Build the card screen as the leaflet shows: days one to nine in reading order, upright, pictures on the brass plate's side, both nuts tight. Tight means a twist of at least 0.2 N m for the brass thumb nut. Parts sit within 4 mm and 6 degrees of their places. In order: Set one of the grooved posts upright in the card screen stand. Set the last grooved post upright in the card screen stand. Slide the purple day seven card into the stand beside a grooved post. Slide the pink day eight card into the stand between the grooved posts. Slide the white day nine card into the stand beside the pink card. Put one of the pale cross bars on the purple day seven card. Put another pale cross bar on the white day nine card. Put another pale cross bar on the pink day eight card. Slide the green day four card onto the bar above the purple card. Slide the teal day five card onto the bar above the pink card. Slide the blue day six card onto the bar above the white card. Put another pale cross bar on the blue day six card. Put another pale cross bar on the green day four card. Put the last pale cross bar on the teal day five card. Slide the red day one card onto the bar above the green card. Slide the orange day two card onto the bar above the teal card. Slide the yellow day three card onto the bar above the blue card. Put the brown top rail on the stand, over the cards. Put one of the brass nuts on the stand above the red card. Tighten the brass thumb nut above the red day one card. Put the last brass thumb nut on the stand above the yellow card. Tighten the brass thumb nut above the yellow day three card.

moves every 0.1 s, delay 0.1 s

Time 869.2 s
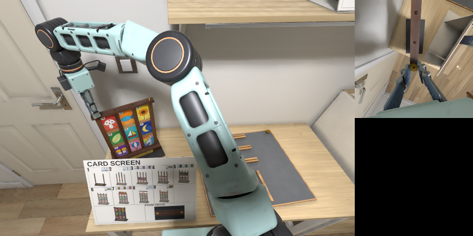C546 R420619369500600500560500420023e498547329

R500499499500556499500
R500500499499556499500e494498495
R500500499500556500500
R500500499500557500500
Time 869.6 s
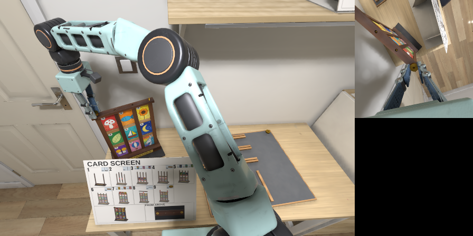C546 R420619369501600500470501405023e495544325

R500500499500557500500
R500500499500556500500
R500500499499556500500
R500500499499555500500
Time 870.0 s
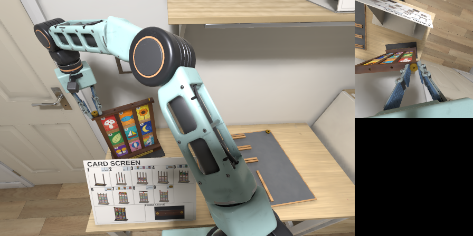C546 R420619369501600500408501460023e492542322

R500500499500555499500e495498495
R500500499500556499500
R500500499500556500500
R500500499500556500500
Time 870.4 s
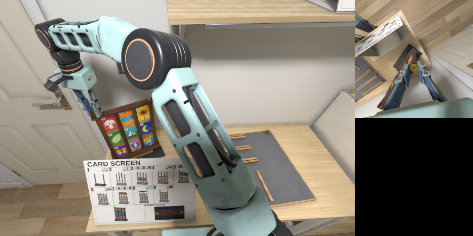C546 R420619369501600499405502532023e491541320

R500500499500555499500
R500500499500555499500
R500500499500556500500
R500500499500556500500e497498495
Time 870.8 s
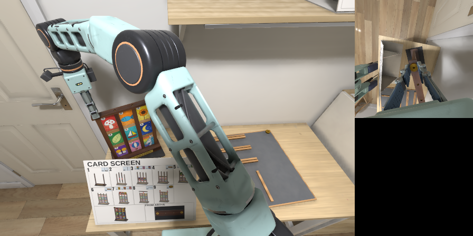C546 R420619369501600499461502592023e488539316

R500500499499556500500
R500500499499552500500
R500500499500533499500
hold
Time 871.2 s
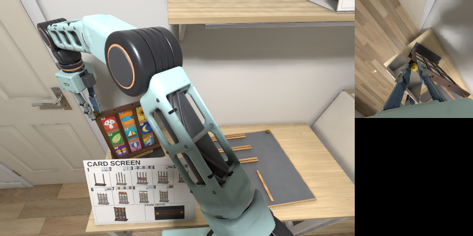C546 R420619369500600499537501593023e487538314

hold
R500500499500500500500
hold
hold
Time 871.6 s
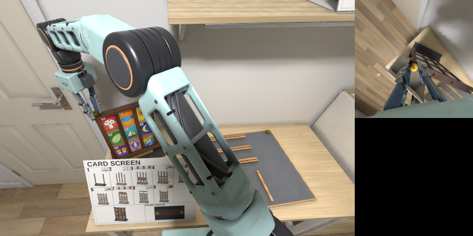C546 R420619369500600499541501591023e486538313

R500500499500489500514
R500500499500477500511
R500500499500462500500
R500500501500450500500
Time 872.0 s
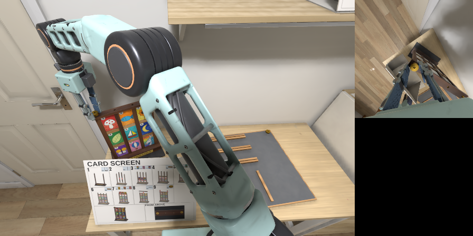C546 R420619369500600499519501598034e486538313

R500500502500445500500
R500500501499444500500
R500500500499444500500e507505510
R500500500500444500500
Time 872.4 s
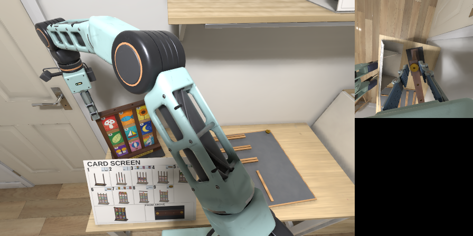C546 R420619369501600498441502581034e488539316

R501500500500444501500
R500500499500444500500
R500500501500445500500
R500500500500444500500
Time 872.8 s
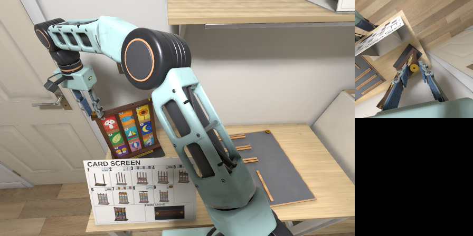C546 R420619369502600499400502499034e491541320

R501500500500444500500e508505509
R500500500500444500500
R500500501500444500500
R499500500499443500500
